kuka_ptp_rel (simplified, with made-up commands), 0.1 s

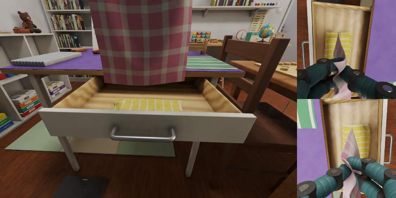R joints 134 50 -69 89 101 -102 -109, 526 -51 1059, 18 0 -98, -98 0 -18, 0, tips 0 -2 145, 12 8 144, -12 5 147. L joints 153 64 -99 96 -64 86 60, 524 133 1059, 18 0 -98, 98 1 18, 0, tips 0 -2 143, 12 -9 145, -12 -10 145. Torso joints 369. Base. Head 3 29. Camera 184 5 918, 88 4 -48, 5 -100 0

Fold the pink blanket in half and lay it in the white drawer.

R: PTP_REL {A1 -0.57, A2 0.41, A3 0.12, A4 1.66, A5 0.03, A6 0.42, A7 1.10}
L: PTP_REL {A1 -0.11, A2 0.46, A3 -0.03, A4 1.72, A5 -0.26, A6 -0.61, A7 1.12}
